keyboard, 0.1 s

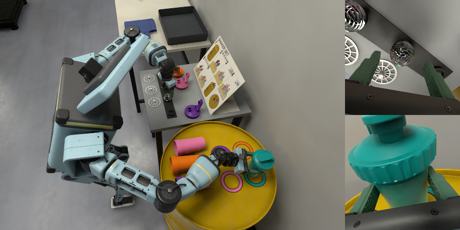R 415 969 431, 97 25 -4, -6 5 -100, 74. L -24 999 918, 1 100 -1, 61 -1 -80, 72. Base. Camera 1078, 1 80 60, 100 -1 0

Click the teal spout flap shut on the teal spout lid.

R> d5 f1 s7 x10
